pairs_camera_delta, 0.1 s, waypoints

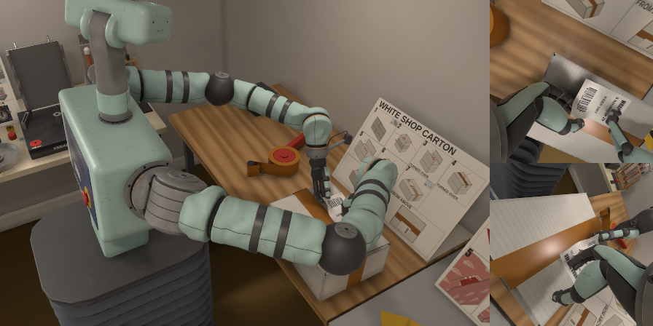R 296 160 1154, 36 82 45, -56 -20 81, 53, tips 13 6 104, 18 71 106, 3 73 105. L 222 94 1220, 17 91 -37, 13 -40 -91, 21, tips 12 -23 104, 17 -58 105, 3 -55 105. Base. Camera 997, 0 -77 -64

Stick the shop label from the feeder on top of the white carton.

R: position x=+2 y=+4 z=+1 rotation rx=-0.8 ry=+0.8 rz=+0.3 grip=+3 thumb thumb_x=+0 thumb_y=+0 thumb_z=+0 index index_x=+1 index_y=+7 index_z=+0 | L: position x=-2 y=-1 z=+2 grip=-1 thumb thumb_x=+0 thumb_y=+0 thumb_z=+0 index index_x=+0 index_y=+2 index_z=+1 middle middle_x=+0 middle_y=+0 middle_z=+0 | base forward=+0 left=+0 turn_left=+0.0
